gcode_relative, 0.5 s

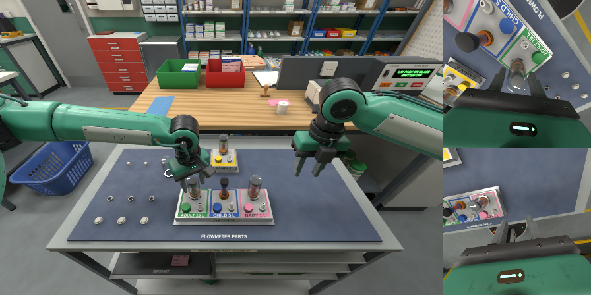R 457 -232 204, -2 1 -100, -1 -100 -1, 42. L 486 91 106, 1 0 -100, -53 85 -1, 50. Base. Head 0 41. Camera 139 -1 569, 75 0 -66, 0 -100 0

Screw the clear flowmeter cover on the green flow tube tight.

T2 G91 G1 X0.0 Y0.3 Z-0.2 A0.4 B0.3 C-55.5 S35.4
